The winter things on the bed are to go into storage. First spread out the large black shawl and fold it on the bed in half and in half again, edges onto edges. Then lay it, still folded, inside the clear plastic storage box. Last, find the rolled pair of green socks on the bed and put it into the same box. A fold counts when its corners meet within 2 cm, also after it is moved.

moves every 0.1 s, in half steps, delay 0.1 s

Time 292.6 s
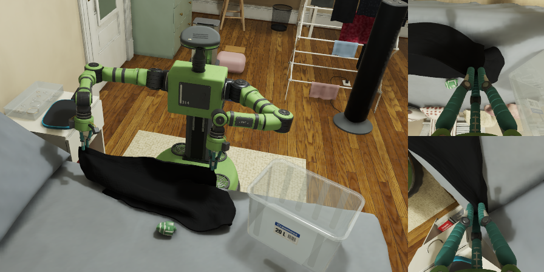C536 R377759591495596473482473405010e375712675 L524758565495596472594514532009e596713591

R496378462467500505500 L500382454470500506500e503446508
R494380456466500506500 L501382451467500505500
R494382448464500507500 L500382447466500506500
R493382447464500507500e504474488 L499382445465500505500
R495380446464500507500e503470486 L496382445463500506500
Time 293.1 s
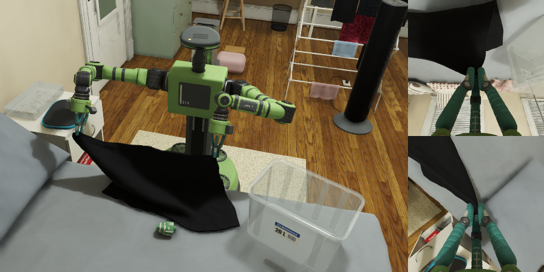C536 R376733581491586450484449415010e375709675 L524733554491586450593525527009e596703592

R494380444464500507500 L496382445463500506500
R493384442463500506500 L497384442464500507500
R491386436463500506500 L496386437464500507500
R489390430463502506500 L492390431464500507500
R489394423464502507500 L487394424463500506500
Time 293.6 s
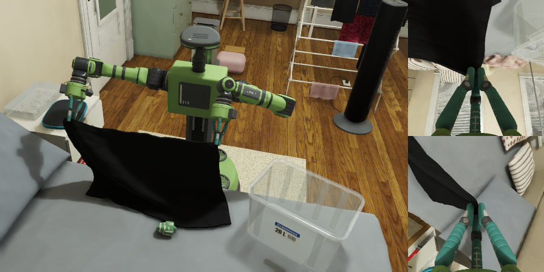C536 R374708568487570430487428431010e376703669 L523708541487570430591536519009e594696593

R487400420464500507500 L486400418463500506500e478476496
R486402415464500507500e514464459 L486402415463500506500e477478494
R484406419464500507500 L487406417463500506500e477480494
R487410424466500506500 L487412424467500505500
R490428439472500505500 L490428439472500505500
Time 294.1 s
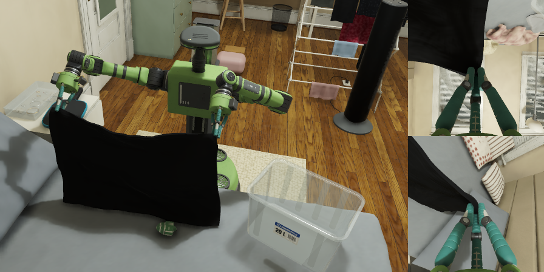C536 R371688551484549414491413452010e379695660 L520688524484549414590544509009e589691591

R491448455479500505500 L491448455479500505500
R495470475 L495470475
R498486489494502502500
hold
hold
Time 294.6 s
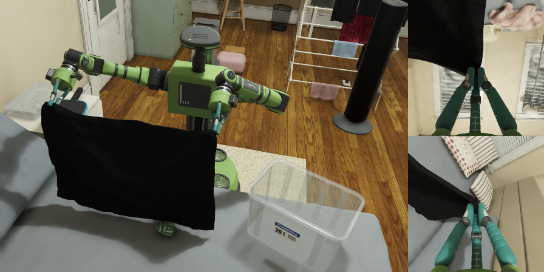C536 R370681545483541410493409460010e380693656 L519681518483541410589546505008e586690590

hold
hold
hold
hold
hold
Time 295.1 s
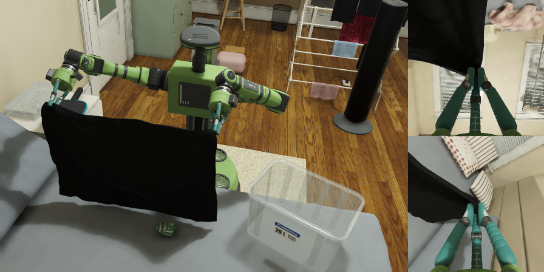C536 R370681545483541410492409460010e380693657 L519681518483541410589546505008e586690590

hold
hold
hold
hold
hold
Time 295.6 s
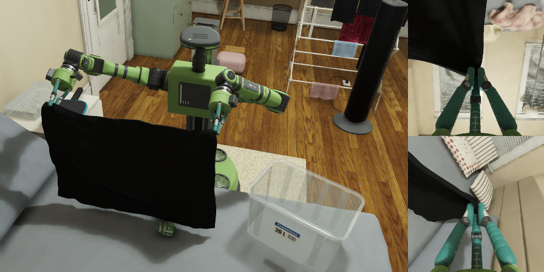C536 R370681545483541410492409460010e380693657 L519681518483541410589546505008e586690590

hold
hold
hold
hold
hold
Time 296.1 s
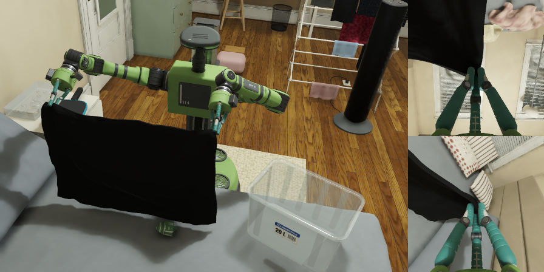C536 R370681545483541410492409460010e380693657 L519681518483541410589546505008e586690590

hold
hold
hold
hold
hold
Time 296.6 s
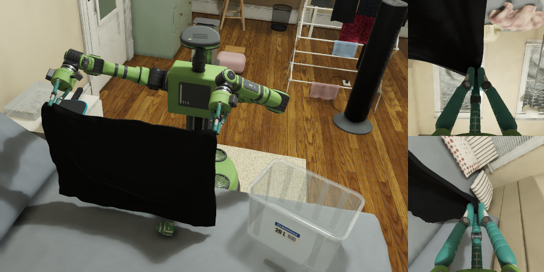C536 R370681545483541410492409460010e380693657 L519681518483541410589546505008e586690590

hold
hold
hold
hold
hold
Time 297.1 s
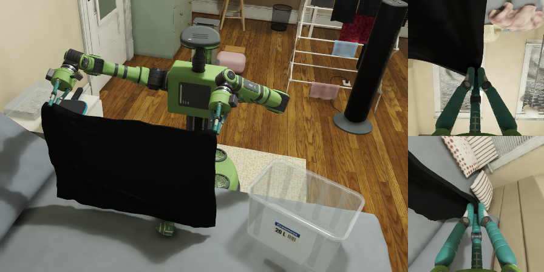C536 R370681545483541410492409460010e380693657 L519681518483541410589546505008e586690590

hold
hold
hold
hold
hold
